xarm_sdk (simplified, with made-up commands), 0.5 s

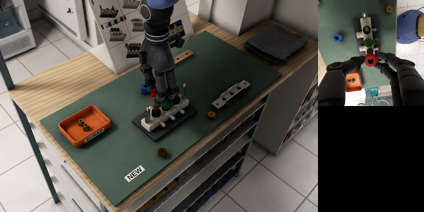R 727 26 149, -4 0 -100, -96 28 4, 25, tips 0 -26 176, 15 26 178, -15 17 178. Base. Camera 297 534 785, 44 -54 -72, -75 -66 4
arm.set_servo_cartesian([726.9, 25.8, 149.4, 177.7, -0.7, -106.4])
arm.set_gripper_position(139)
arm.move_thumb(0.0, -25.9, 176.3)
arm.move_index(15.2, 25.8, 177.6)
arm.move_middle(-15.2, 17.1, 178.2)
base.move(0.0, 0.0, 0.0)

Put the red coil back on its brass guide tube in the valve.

arm.set_servo_cartesian([726.0, 25.0, 100.8, 177.6, -0.8, -106.4])
arm.set_gripper_position(56)
arm.move_thumb(0.0, -12.2, 172.0)
arm.move_index(15.2, 15.3, 174.5)
arm.move_middle(-15.2, 6.7, 174.4)
